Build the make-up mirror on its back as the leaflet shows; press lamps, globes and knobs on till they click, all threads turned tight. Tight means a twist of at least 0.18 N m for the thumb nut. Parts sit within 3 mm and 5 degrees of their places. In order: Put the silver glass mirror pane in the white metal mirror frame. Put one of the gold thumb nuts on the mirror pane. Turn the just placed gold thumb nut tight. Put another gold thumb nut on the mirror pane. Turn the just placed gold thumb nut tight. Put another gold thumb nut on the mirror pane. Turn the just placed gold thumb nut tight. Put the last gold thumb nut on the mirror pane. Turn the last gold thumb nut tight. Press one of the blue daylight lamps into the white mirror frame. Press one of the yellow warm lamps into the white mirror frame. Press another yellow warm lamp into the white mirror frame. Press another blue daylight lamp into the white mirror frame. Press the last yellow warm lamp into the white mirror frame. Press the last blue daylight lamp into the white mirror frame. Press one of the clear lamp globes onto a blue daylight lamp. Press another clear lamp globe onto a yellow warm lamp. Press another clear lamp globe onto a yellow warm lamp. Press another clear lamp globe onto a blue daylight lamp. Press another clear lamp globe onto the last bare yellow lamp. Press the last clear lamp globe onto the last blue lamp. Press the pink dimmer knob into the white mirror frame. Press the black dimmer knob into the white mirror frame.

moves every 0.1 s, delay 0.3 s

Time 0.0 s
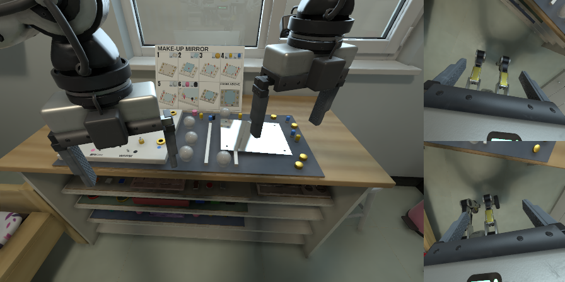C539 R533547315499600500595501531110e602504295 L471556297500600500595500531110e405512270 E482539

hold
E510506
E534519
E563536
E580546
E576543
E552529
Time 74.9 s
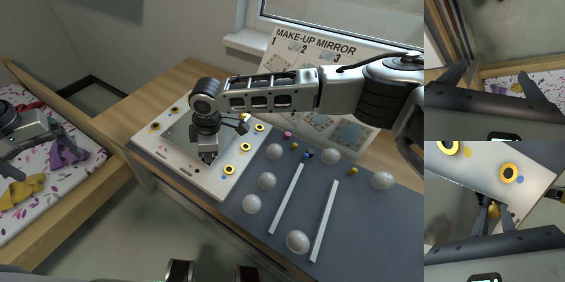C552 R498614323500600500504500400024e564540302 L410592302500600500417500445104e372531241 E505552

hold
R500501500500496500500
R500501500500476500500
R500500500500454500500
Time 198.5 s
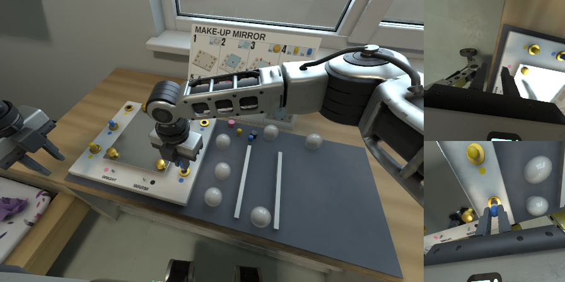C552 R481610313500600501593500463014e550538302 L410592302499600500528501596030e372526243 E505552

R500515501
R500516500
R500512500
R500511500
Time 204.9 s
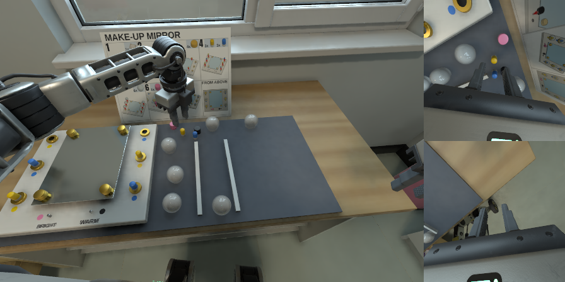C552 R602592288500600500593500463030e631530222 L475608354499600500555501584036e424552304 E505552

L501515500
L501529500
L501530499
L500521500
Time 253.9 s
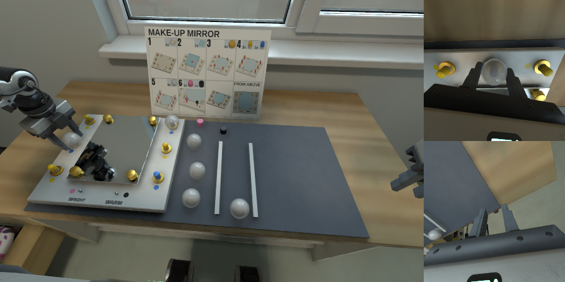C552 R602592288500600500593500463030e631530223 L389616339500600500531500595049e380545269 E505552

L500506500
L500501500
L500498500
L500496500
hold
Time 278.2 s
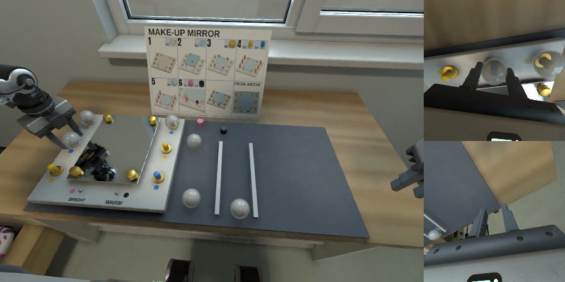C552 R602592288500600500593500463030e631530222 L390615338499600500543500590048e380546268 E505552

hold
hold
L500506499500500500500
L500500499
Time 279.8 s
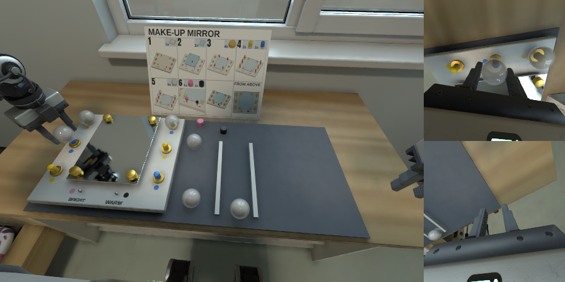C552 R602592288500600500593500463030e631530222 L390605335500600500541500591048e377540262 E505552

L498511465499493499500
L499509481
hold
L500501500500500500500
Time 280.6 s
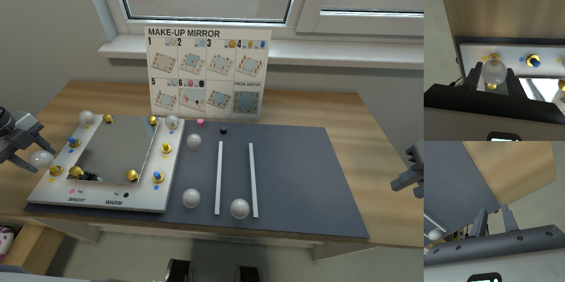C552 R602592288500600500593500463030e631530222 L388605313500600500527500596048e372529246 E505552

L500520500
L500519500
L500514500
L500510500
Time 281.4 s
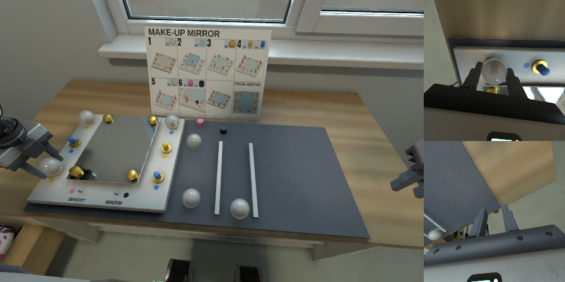C552 R602592288500600500593500463030e631530222 L388614313500600500527500596048e372532248 E505552

hold
L500504500
L500508500
L500509500
L500511500
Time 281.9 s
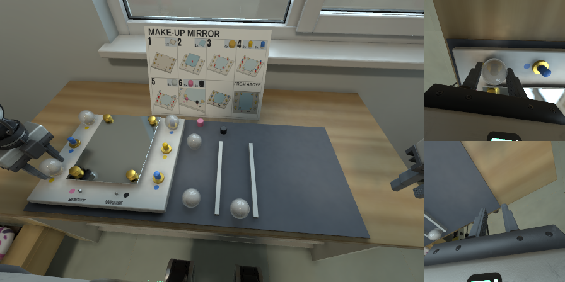C552 R602592288500600500593500463030e631530222 L388615313500600500527500596048e372532248 E505552

hold
hold
hold
L500505500
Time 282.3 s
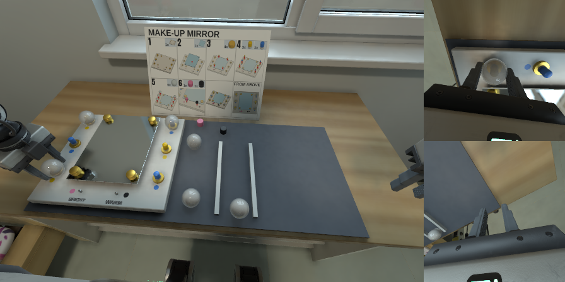C552 R602592288500600500593500463030e631530223 L388616314500600500527500596048e372533249 E505552

L500500500
L500498500
L500496500
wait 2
L500496500500500500514
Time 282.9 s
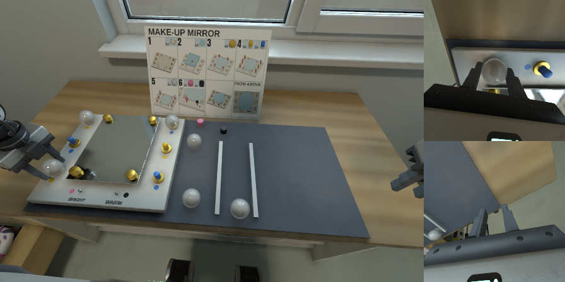C552 R602592288500600500593500463030e631530222 L388616313500600500527500596048e373532248 E505552

hold
hold
hold
L500493500
L500480500
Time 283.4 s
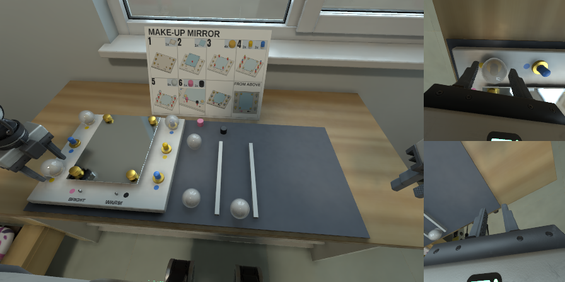C552 R602592288500600500593500463030e631530223 L388615313500600500527500596062e372532248 E505552

L505473499
L514474498
L527480497500501500506
L540487496
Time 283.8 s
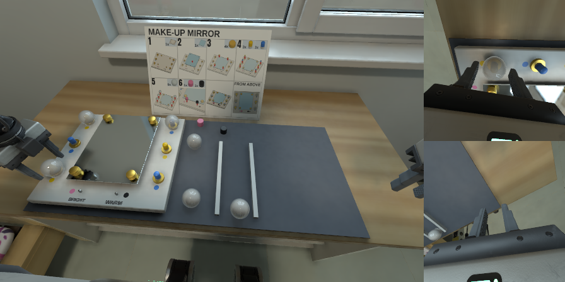C552 R602592288500600500593500463030e631530222 L388611313500600500527500596062e372531247 E505552

L549492495500501500500
L552496493
L552499493500501500500
L552500492500502500500
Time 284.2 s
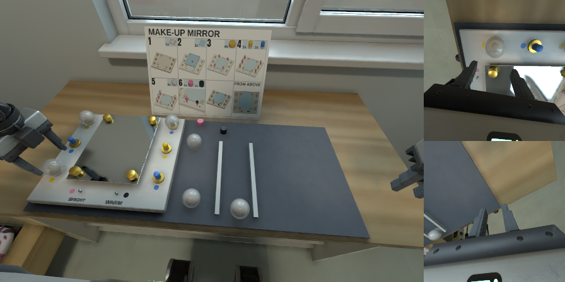C552 R602592288500600500593500463030e631530222 L399602312500600500528500596068e372530247 E505552

L552500492e510519528
L552500491499501500500
L552500491499501500500
L552501490500502499500
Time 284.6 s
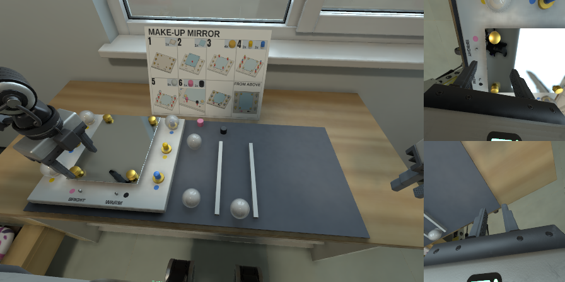C552 R602592288500600500593500463030e631530222 L422601309500600500530500595068e374537255 E505552

L551500489
L551500488500501500500
L551501489500501500500
L551502488
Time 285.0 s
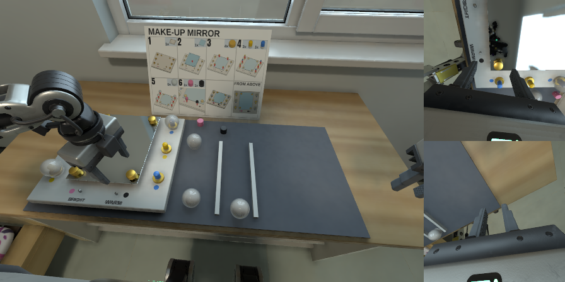C552 R602591288500600500593500463030e631530222 L444600305500600500532500595068e381547270 E505552

L551504487500501500500e543518532
L551507487500502500500e545509532
L544511488e540508524
L533515490e531511513
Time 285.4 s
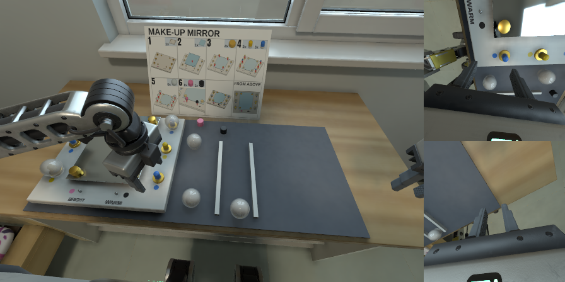C552 R602591288500600500593500463030e631530222 L469601299500600500533500594068e402559288 E505552

L521514493500501499500
hold
hold
hold
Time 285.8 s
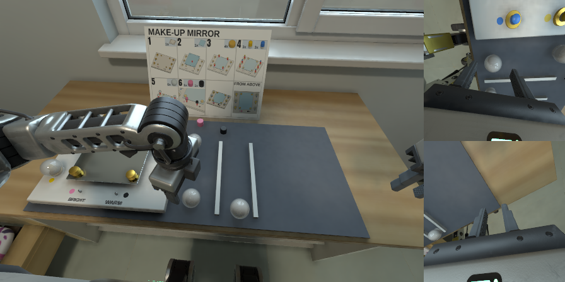C552 R602592288500600500593500463030e631530222 L486606295499600500535500594068e416563296 E505552

L500500500
L500502500
L500512500
L500522500
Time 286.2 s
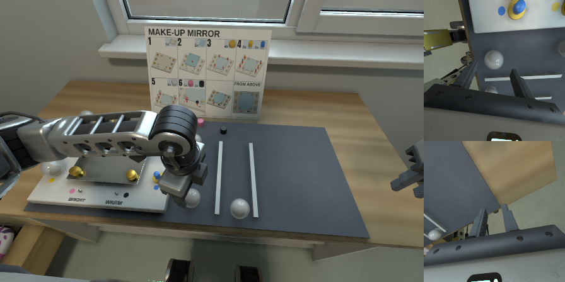C552 R602592288500600500593500463030e631530222 L487607295500600500535500594068e416563296 E505552

L500525500
L499523499
L499517500
L500512500
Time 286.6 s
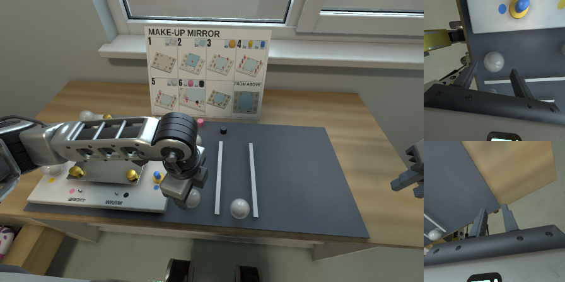C552 R602592288500600500593500463030e631530222 L487612295500600500535500594068e415565294 E505552

L501508500
L501507500
L500504500
hold
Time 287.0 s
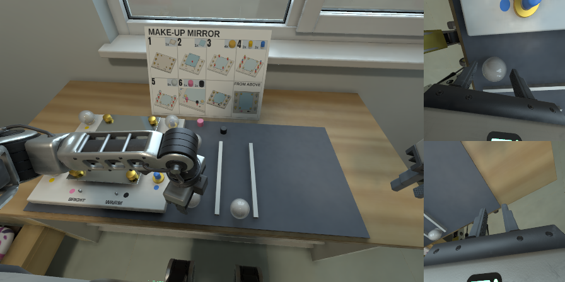C552 R602592288500600500593500463030e631530222 L487620294500600500535500594068e415568292 E505552

hold
L500500500500500500460
L500500500500500500460
L500500500500500500460
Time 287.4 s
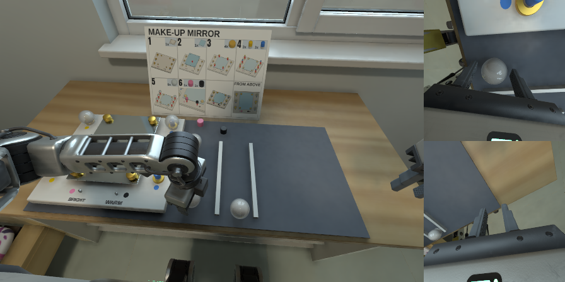C552 R602592288500600500593500463030e631530222 L487622294500600500535500593068e415568292 E505552

L500500500500500500490
L500500500500500500490
L500500500500500500490
hold
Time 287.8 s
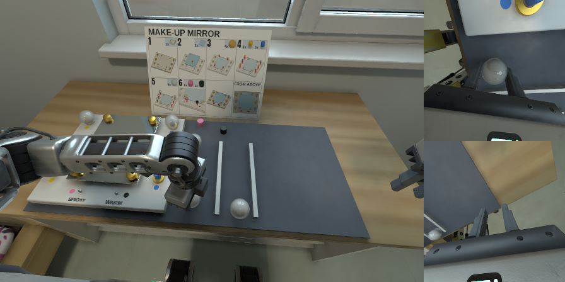C552 R602592288500600500593500463030e631530222 L487622294500600500535500594045e415568292 E505552

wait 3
L500488500
L499475500
L494464503500501500500
L488460507500502501500
L478465513499503501500
L468475518499503500500
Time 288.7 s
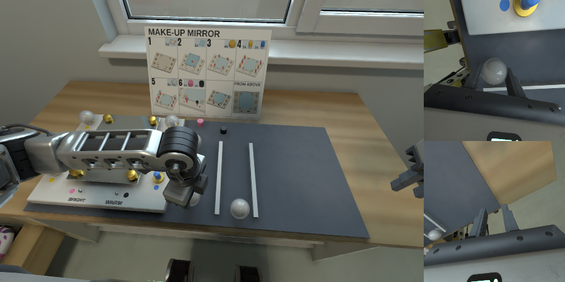C552 R602592288500600500593500463030e631530222 L487615294500600500536499593045e414565294 E505552

L461488522500503500500
L460500522500503500500
L467508519500503500500
L476511514
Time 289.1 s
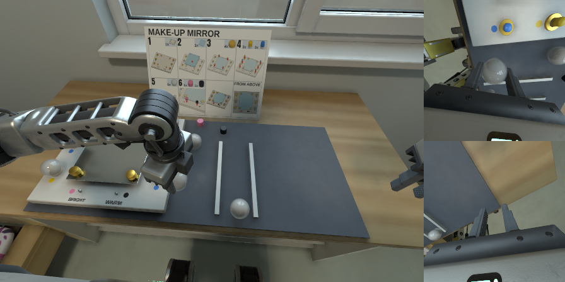C552 R602592288500600500593500463030e631530222 L478602300500600500539500592045e407557293 E505552

L488508507500501501500
L496504502
hold
hold
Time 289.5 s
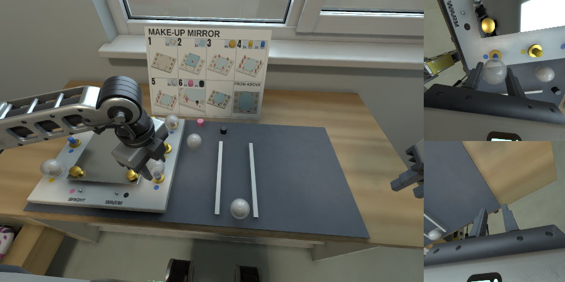C552 R602592288500600500593500463030e631530222 L464604307500600500543500590045e395553286 E505552

L501510500
L501519500
L501519500
L501514500
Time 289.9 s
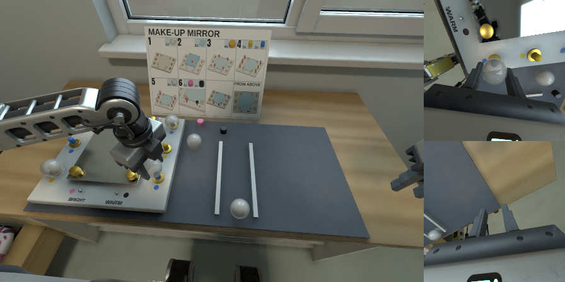C552 R602592288500600500593500463030e631530222 L463605308499600500543500590045e395553285 E505552

L500510500
L500507500
L500504500
hold
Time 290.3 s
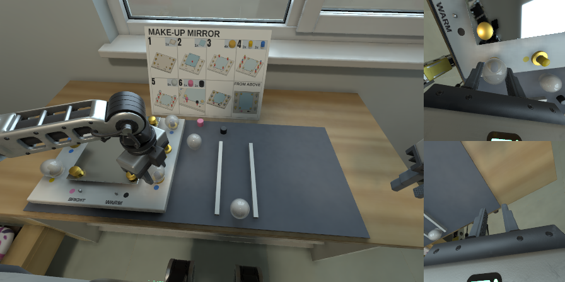C552 R602592288500600500593500463030e631530222 L463612308499600500543501590045e395556284 E505552

hold
hold
L500504500
L500507500
L500508500
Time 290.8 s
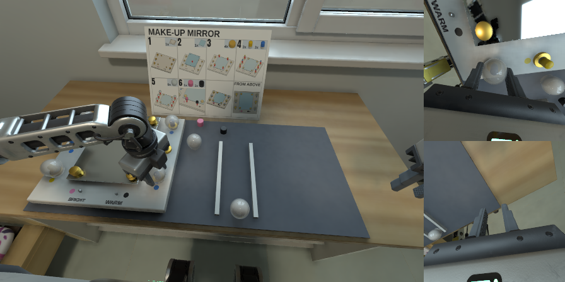C552 R602592288500600500593500463030e631530222 L463614308500600500543500590045e395557284 E505552

L500509500
hold
hold
L500508500500500500500
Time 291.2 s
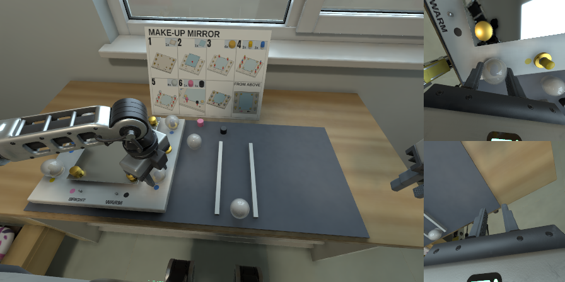C552 R602592288500600500593500463030e631530223 L463616308500600500543500590045e395557284 E505552

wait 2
L500504500
L500500500
L500498500
L500496500
hold
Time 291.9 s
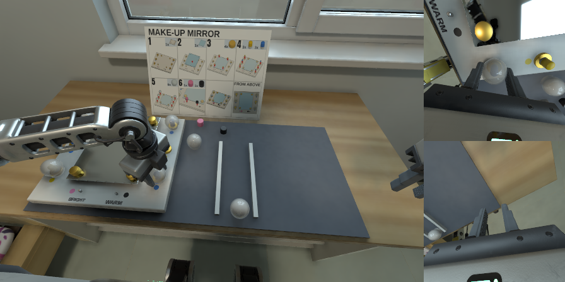C552 R602592288500600500593500463030e631530222 L463615308500600500543500590045e395557284 E505552

hold
L500496500500500500517
hold
hold
hold
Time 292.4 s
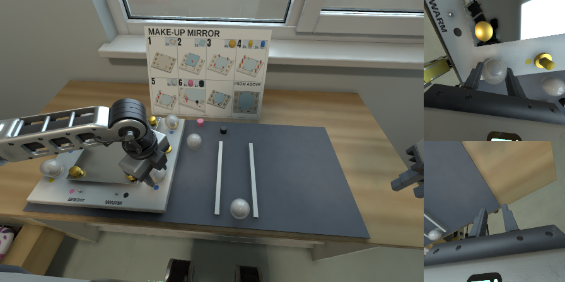C552 R602592288500600500593500463030e631530222 L463615308500600500543500590048e395557283 E505552

L500494500
L500481500
L502473503
L507474510
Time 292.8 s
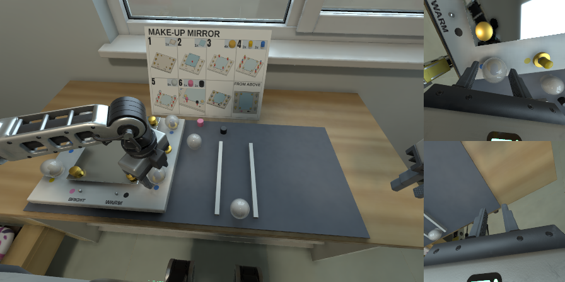C552 R602592288500600500593500463030e631530222 L463614308500600500543500590062e395557284 E505552

L514480520500501500506
L522487532500502500500
L527493540
L529497542500501500500
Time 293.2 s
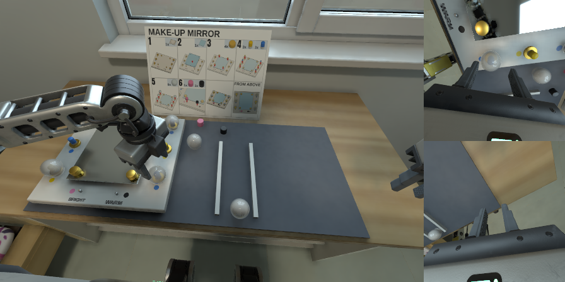C552 R602592288500600500593500463030e631530222 L465604311500600501543500590062e396554287 E505552

L528502542500502500500
L528507542
L525512537
L518517527501501500500
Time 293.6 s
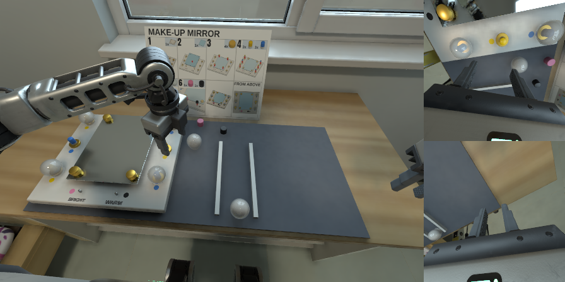C552 R602592288500600500593500463030e631530222 L478601330500600500546500589068e413553299 E505552

L510515516
L504508507
L501503502
hold
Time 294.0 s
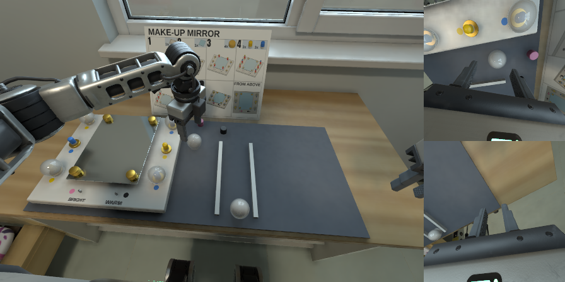C552 R602592288500600500593500463030e631530222 L486607342500600500547501588068e425554304 E505552

hold
hold
L499516500
L498530500
L499531499
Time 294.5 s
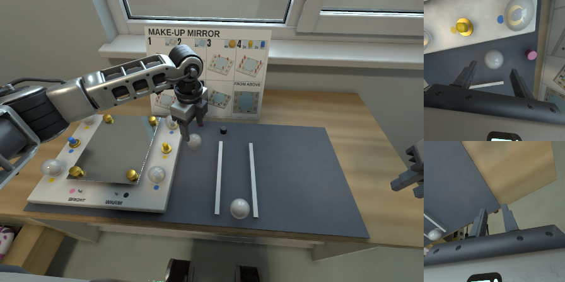C552 R602592288500600500593500463030e631530222 L486607343500600500547500588068e425554304 E505552

L500522500
L500516499
L500511500
L500506500
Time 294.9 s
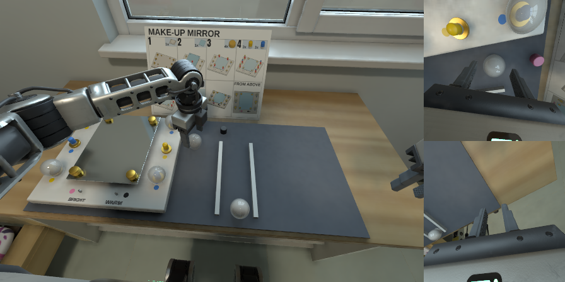C552 R602592288500600500593500463030e631530222 L486618343500600500547500588068e426559302 E505552

hold
hold
hold
L500500500500500500460
